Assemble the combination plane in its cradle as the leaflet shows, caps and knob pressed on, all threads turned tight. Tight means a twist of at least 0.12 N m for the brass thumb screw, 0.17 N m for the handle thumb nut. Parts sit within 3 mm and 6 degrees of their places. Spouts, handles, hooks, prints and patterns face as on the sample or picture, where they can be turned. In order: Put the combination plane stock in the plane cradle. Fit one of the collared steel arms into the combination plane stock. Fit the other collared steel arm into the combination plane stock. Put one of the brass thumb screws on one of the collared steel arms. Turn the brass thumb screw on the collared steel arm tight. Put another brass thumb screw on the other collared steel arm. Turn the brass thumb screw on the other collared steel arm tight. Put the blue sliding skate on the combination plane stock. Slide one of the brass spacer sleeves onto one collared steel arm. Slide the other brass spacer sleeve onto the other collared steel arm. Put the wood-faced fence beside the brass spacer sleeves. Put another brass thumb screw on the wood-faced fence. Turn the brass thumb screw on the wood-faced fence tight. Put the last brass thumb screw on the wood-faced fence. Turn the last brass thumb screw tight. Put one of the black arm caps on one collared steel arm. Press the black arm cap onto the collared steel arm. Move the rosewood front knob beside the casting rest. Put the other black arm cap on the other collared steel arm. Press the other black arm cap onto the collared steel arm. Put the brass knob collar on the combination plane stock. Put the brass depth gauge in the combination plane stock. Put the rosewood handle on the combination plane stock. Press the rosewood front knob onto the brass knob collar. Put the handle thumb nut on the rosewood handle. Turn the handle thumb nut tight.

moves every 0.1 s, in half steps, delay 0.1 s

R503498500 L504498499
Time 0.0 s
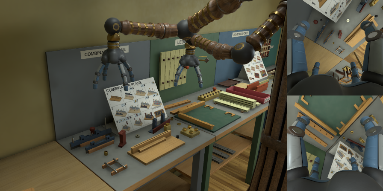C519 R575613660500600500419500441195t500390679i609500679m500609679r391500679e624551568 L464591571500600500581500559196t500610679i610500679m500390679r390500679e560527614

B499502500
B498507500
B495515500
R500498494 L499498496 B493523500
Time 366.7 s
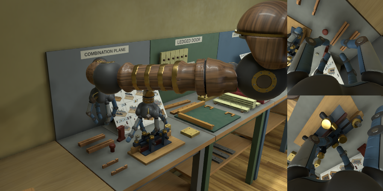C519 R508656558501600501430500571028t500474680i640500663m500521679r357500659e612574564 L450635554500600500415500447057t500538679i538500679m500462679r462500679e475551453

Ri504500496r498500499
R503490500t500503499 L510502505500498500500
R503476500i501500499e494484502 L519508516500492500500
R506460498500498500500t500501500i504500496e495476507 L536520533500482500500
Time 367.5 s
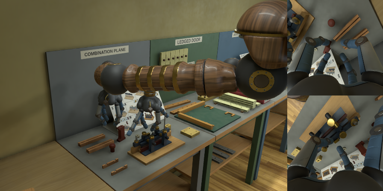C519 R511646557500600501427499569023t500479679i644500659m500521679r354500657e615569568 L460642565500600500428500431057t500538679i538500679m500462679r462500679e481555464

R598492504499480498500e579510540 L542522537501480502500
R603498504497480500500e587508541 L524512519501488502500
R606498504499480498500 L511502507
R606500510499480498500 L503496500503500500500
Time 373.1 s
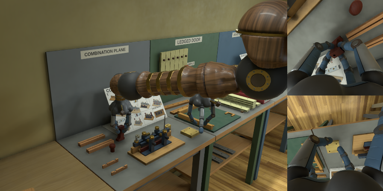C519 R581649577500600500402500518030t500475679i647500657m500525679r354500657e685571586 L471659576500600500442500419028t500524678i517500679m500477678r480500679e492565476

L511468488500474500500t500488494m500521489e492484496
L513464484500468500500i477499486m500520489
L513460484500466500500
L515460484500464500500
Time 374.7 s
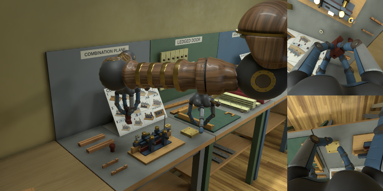C519 R581649577500600500402500518030t500475679i647500657m500525679r354500657e684571586 L481628565500600500537500407025t500522677i516500678m500478677r481500678e478550460

L513460484499462498500
L515462484499462498500
L517464486500464500500
L522470492500464500500t500489495m500521488e501488504
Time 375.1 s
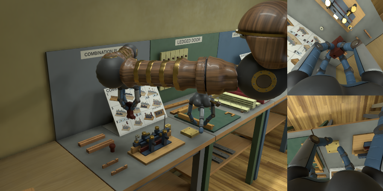C519 R581649577500600500402500518030t500475679i647500657m500525679r354500657e685571586 L484619562500600500565500424025t500522677i516500678m500478677r481500678e477547457

L527478495499464498500e505492512
L533486501499464498500e507496515
L538492507500464500500
L542494509500464500500
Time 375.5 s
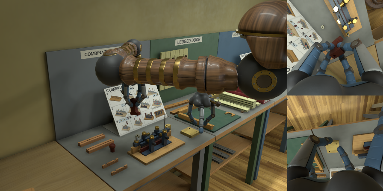C519 R581649577500600500402500518030t500475679i647500657m500525679r354500657e684571586 L489614561500600500582500443025t500522677i516500678m500478677r481500678e477545457

L543498511500462500500
L543498511500462500500
L543498511500464500500e514500525
L540498510500464500500i477497485
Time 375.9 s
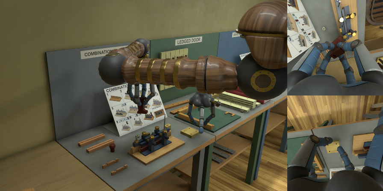C519 R581649577500600500402500518030t500475679i647500657m500525679r354500657e684571586 L499614564500600500596500472025t500522677i516500678m500478677r481500678e479546461

L540498510500464500500
L542498512502464499500
L542498512502464499500
L542498512500464500500
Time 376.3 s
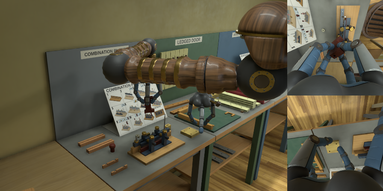C519 R581649577500600500402500518030t500475679i647500657m500525679r354500657e684571586 L508614567500600500600500500025t500522677i516500678m500478677r481500678e481546465

L540500510500464500500e518504527
L542498512500462500500e519500528
L540498513500462500500e520502530
L540498513500464500500
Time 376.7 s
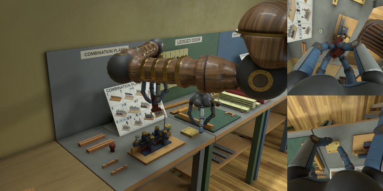C519 R581649577500600500402500518030t500475679i647500657m500525679r354500657e684571586 L517614570500600500596500529025t500522677i516500678m500478677r481500678e485547471

L540498513500464500500
L539498514502464499500
L537498513503466500500
L532504510501470502500e518504521
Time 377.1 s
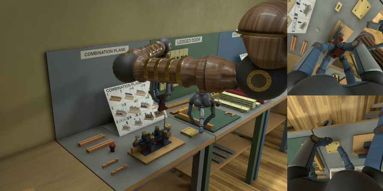C519 R581649577500600500402500518030t500475679i647500657m500525679r354500657e684571586 L526614574500600500584500554025t500522677i516500678m500478677r481500678e489548476

L525510505500478500500i477497486m500522487r523497486e516506518
L513514502500488500500e512508514
L504516499
L500508497
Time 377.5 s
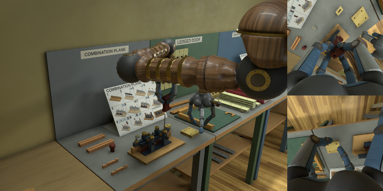C519 R581649577500600500402500518030t500475679i647500657m500525679r354500657e684571586 L531616576500600500573500568025t500522677i516500678m500478677r481499678e491549479

L499502496
hold
hold
hold
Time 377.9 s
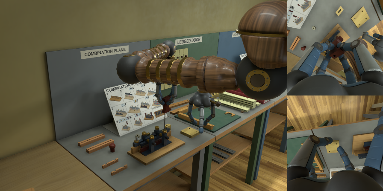C519 R581649577500600500402500518030t500475679i647500657m500525679r354500657e684571586 L531617576500600500573500568025t500522677i516500678m500478677r481499678e491550479

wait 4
L500498497498500501500
L500500497494498505500
L502504499489498509500
L501506502489500512500
L501504502491500511500
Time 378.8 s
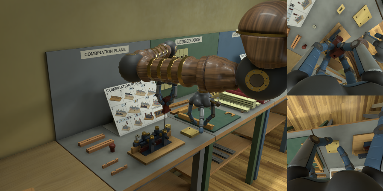C519 R581649577500600500402500518030t500475679i647500657m500525679r354500657e684571586 L531618576496600495573506569025t500522677i516500678m500478677r481499678e494549482

L499502498494500508500
hold
hold
Lt500490495i477496486
